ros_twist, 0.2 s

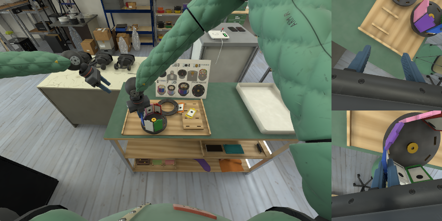R 613 149 174, 4 2 -100, 45 -89 0, 5. L 745 344 267, 17 -47 -87, -94 -34 0, 64. Base. Head 0 48. Camera 147 6 743, 66 0 -75, 1 -100 0

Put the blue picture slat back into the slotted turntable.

right_twist: {linear: {x: 0.001, y: -0.011, z: -0.053}, angular: {x: 0.00, y: 0.00, z: 0.00}}
right_gripper: {position: 0.000}
left_twist: {linear: {x: -0.007, y: 0.006, z: 0.002}, angular: {x: 0.00, y: 0.00, z: 0.00}}
left_gripper: {position: 0.064}
cmd_vel: {linear: {x: 0.000, y: 0.000}, angular: {z: 0.00}}
head: {pan: 0.00, tilt: 0.00}
